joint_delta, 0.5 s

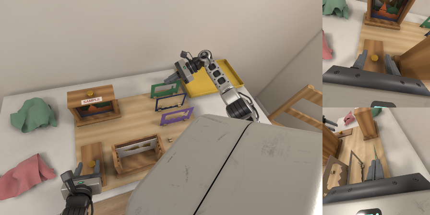R joints 68 33 -39 37 -75 88 -83, 615 -252 125, 18 81 -55, 98 -22 0, 0. L joints -7 37 -6 138 -152 64 14, 423 203 75, 77 -28 -57, -35 -94 0, 50. Torso joints 358. Base. Camera 185 101 737, 43 -34 -84, -50 -86 10

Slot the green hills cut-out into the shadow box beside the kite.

R524545508622514519618499 B500500500
